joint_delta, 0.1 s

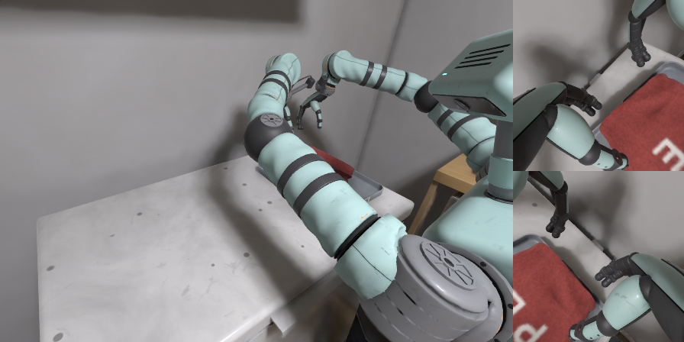R joints 117 59 -77 74 132 -97 70, 638 -152 143, -36 17 -92, 93 11 -34, 65, tips 12 1 105, 18 78 105, 3 78 105. L joints 120 29 -67 53 123 -102 80, 640 -39 143, -36 -15 -92, -93 16 34, 65, tips 12 -1 105, 18 -78 105, 3 -78 105. Torso joints 119. Base. Camera 104 496 447, 67 -54 -51, -60 -80 5

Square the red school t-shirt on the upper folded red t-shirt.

R509517498529515489520499t500500500i500500500m500500500 L506518498538519487531499t500500500i500500500m500500500
